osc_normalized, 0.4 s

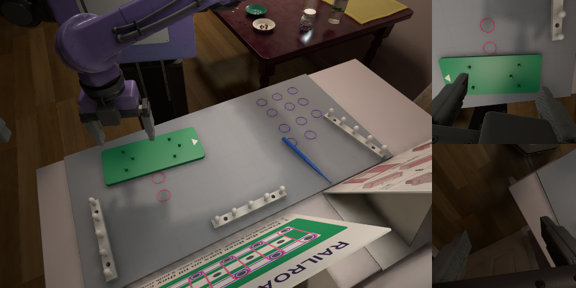R 393 -305 176, 0 0 -100, 0 100 0, 94. L 423 1 173, 0 0 -100, 0 -100 0, 94. Base. Camera 808 153 612, -61 6 -79, 11 99 -1

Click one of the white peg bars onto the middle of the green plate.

[0.004, 0.004, 0.003, 0.000, 0.000, 0.000, -1.00, 0.000, 0.006, -0.001, 0.000, 0.000, 0.000, -1.00, -0.001, 0.000, 0.378]
